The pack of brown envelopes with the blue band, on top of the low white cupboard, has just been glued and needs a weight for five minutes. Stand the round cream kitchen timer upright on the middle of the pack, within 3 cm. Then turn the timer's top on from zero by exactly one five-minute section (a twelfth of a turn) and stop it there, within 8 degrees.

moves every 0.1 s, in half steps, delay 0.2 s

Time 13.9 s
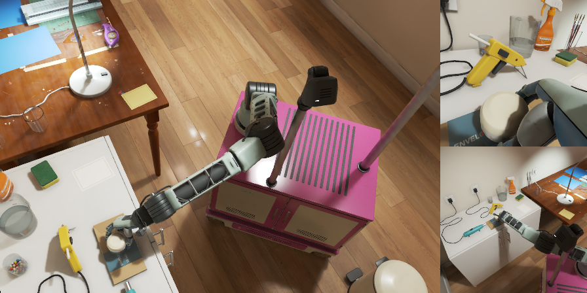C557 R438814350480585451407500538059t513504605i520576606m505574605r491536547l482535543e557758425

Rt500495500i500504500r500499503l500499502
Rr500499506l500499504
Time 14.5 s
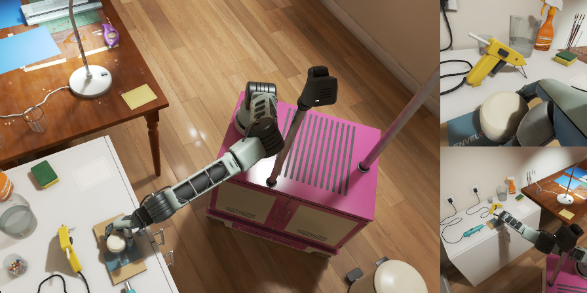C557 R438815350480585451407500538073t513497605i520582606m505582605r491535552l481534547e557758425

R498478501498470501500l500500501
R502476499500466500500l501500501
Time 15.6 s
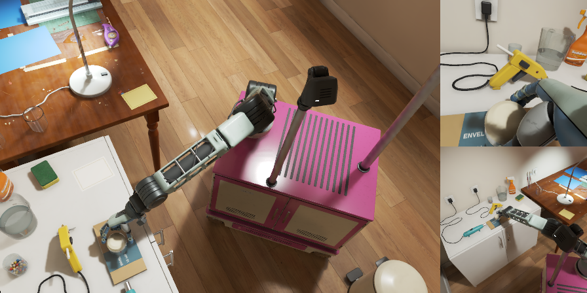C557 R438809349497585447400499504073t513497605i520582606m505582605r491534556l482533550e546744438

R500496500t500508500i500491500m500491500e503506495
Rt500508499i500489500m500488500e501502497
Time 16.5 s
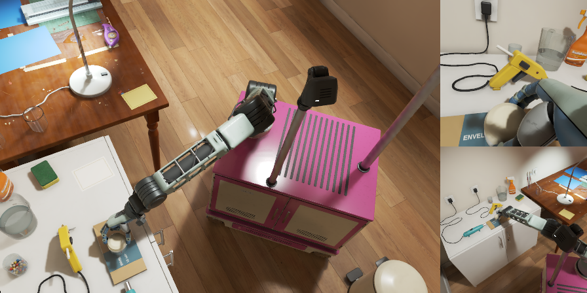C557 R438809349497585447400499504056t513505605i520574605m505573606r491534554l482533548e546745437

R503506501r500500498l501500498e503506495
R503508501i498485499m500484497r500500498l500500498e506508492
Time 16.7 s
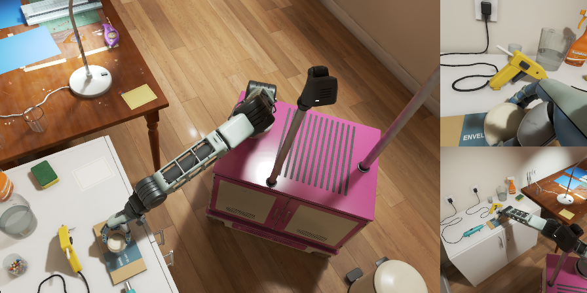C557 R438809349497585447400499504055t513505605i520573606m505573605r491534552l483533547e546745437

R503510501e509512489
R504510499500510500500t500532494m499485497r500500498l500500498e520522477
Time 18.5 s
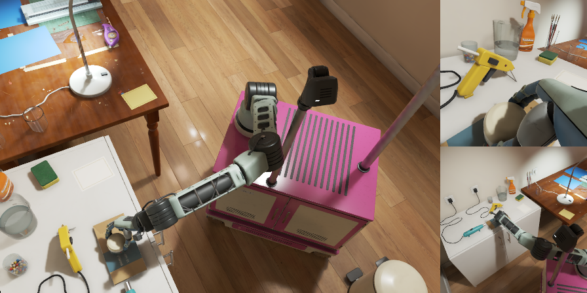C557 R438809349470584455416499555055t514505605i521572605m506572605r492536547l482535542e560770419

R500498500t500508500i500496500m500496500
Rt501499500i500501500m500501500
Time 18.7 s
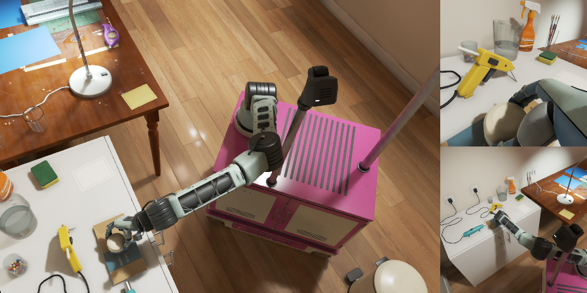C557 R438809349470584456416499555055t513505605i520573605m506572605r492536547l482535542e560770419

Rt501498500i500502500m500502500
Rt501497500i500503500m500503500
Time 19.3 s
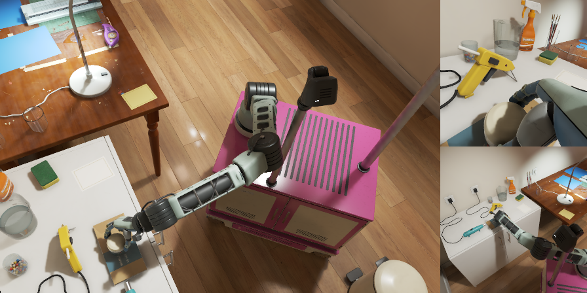C557 R438809349470585456416499555065t514499605i521577605m506577605r492536547l482535543e560770419

Rr500499504l501499505
Rr500500503l500500503
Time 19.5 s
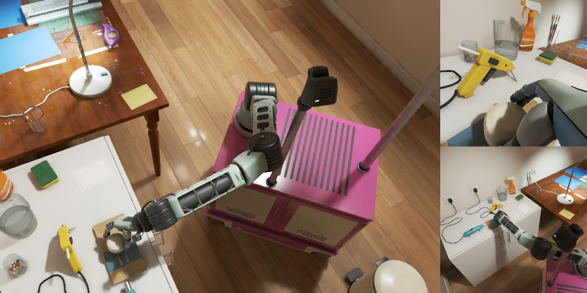C557 R438809349470585456416499555073t513496604i521582605m506582605r492535550l482534545e560770419

Rr500500502e491480511
Rl500500501e482460522
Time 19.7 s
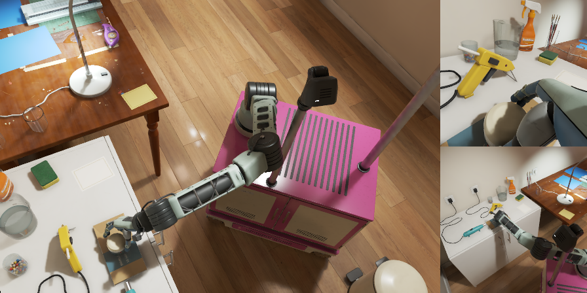C557 R438809349470585456416499555074t513496604i520582605m506582605r492534552l482533546e560770419

R501496502r500499502l501499502e477456526
Re475460527
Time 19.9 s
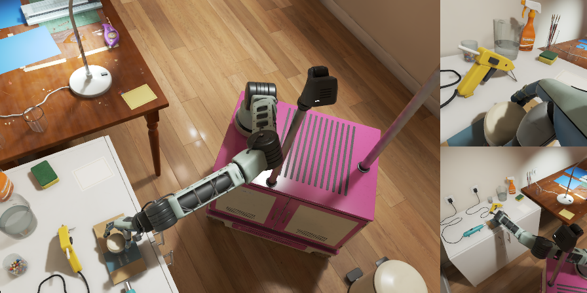C557 R438810349470585456416499555074t513496604i520582605m506582605r492534554l482534548e559768419

Re473462527
Re473464527
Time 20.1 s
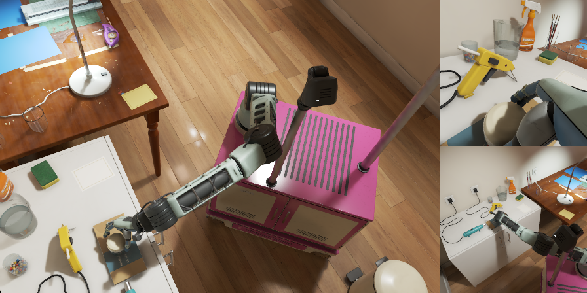C557 R438809349470585456416499555074t513496604i520582605m506583605r492534555l482533549e557764422

R503496501e468466527
R506490505e477468526
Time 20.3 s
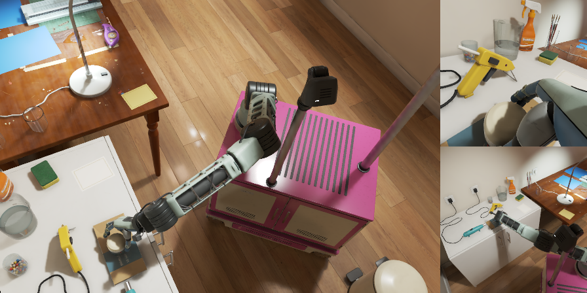C557 R438809349470585456416499555074t513496604i520582605m506583605r492533555l482533550e554759425

R510476512e494470523
R517462520
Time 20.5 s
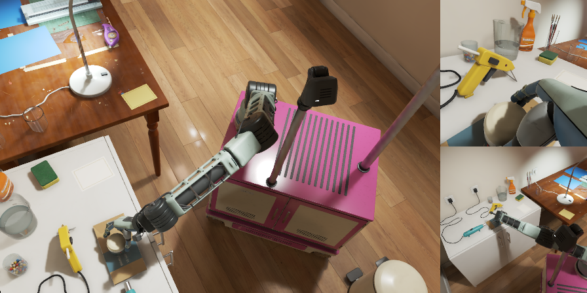C557 R438809349470585456416499555074t513496604i520582605m506583605r492533556l482533550e550756428

R527448525
R532440528
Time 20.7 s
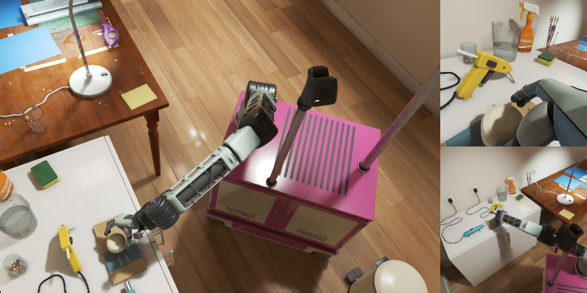C557 R439806350470585456416499555074t513496604i520582605m506583605r492533556l482533550e549752431

R537440526
R539444526
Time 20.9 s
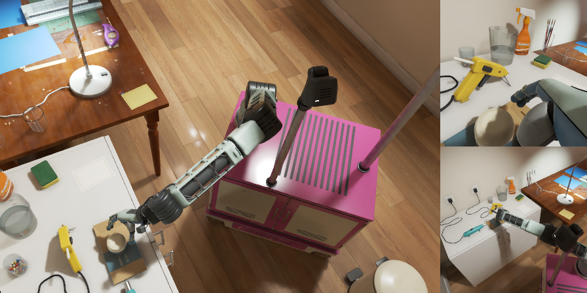C557 R441802352470585456416499555074t513496604i520582605m506583605r492533556l482533550e552748433

R538452520e524464530
R536460516e521468527
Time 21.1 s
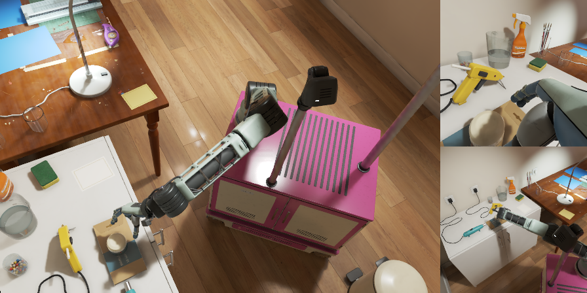C557 R446794356470584456416499555074t513496604i520582605m506583605r492533556l482533550e556743436

R531466513e517476522
R524476509e510480518
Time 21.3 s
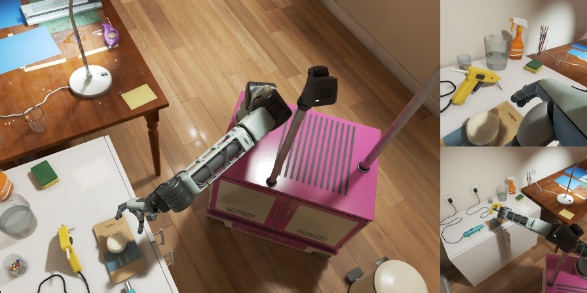C557 R449791357470585456416499555074t513496604i520582605m506583605r492533556l482533550e559739440

R512486505
hold
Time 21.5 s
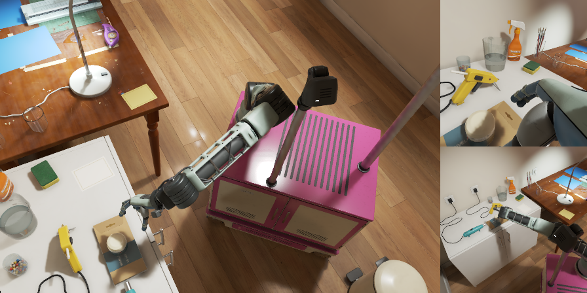C557 R453787359470585456416499555074t513496604i520582605m506583605r492533556l482533550e561737442

hold
hold
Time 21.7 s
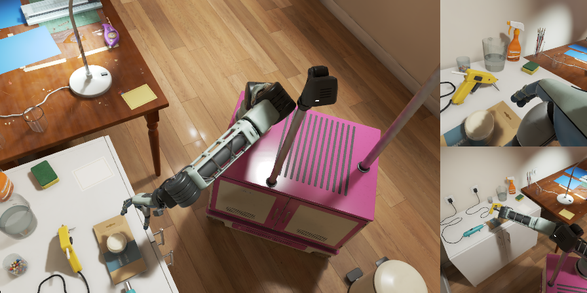C557 R454786359470585456416499555074t513496604i520582605m506583605r492533556l482533550e562735444

hold
hold
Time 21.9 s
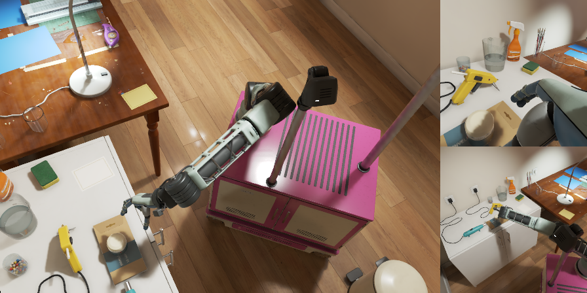C557 R454786359470585456416499555074t513496604i520582605m506583605r492533556l482533550e562735444

hold
hold
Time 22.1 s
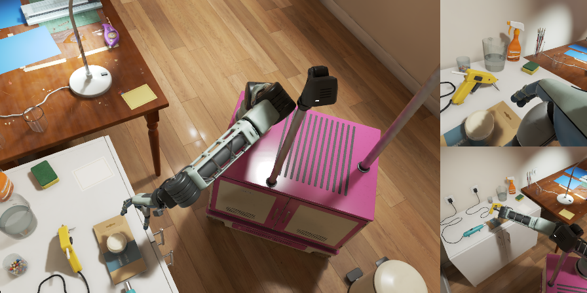C557 R454786359470585456416499555074t513496604i520582605m506583605r492533556l482533550e562735444

hold
hold
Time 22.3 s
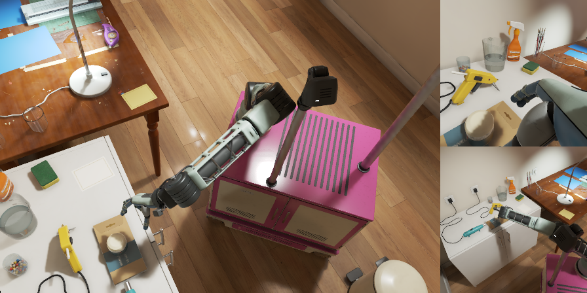C557 R454786359470585456416499555074t513496604i520582605m506583605r492533556l482533550e562735444

hold
hold
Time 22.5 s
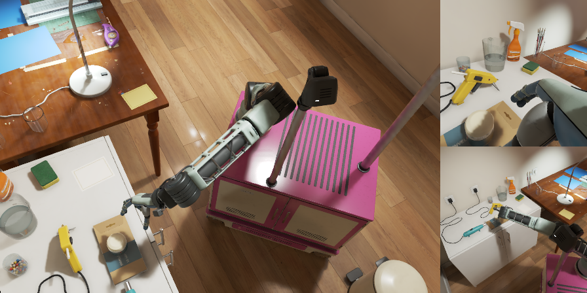C557 R454786359470585456416499555074t513496604i520582605m506583605r492533556l482533550e562735444

hold
hold
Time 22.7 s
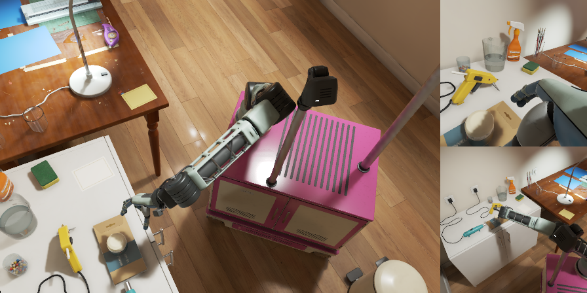C557 R454786359470585456416499555074t513496604i520582605m506583605r492533556l482533550e562735444

hold
hold
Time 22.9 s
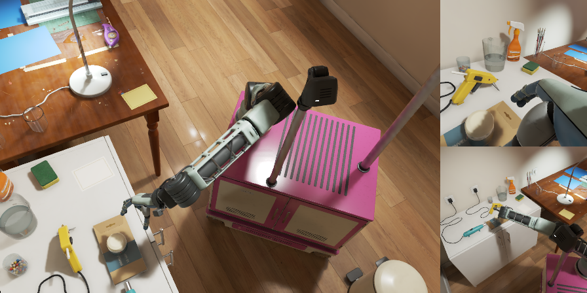C557 R454786359470585456416499555074t513496604i520582605m506583605r492533556l482533550e562735444

hold
hold
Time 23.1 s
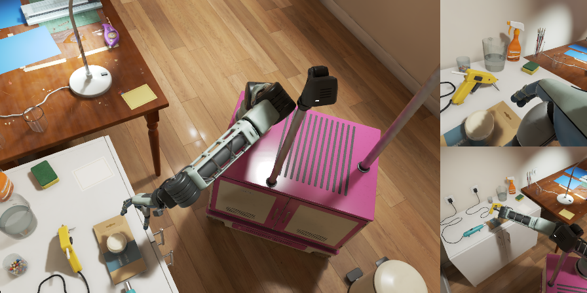C557 R454786359470585456416499555074t513496604i520582605m506583605r492533556l482533550e562735444

done
